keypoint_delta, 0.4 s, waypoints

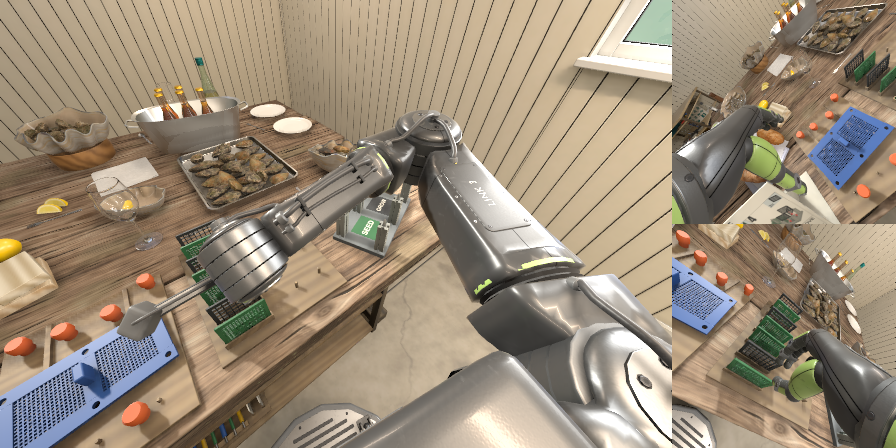R -165 384 217, 0 100 2, -64 -1 77, 19, tips 15 30 124, 24 64 125, 6 65 125, -10 40 66, -21 39 59. L -513 223 48, 0 100 1, 42 0 -91, 96, tips 15 12 123, 21 -106 124, 4 -106 125, -13 -107 122, -28 -104 102. Base. Camera 546, 0 71 71, 100 0 0

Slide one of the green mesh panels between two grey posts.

R480526485501500495497499504t500499500i500501500m501500500r500500501l500500500 L501500500499499501499499501 B500500500
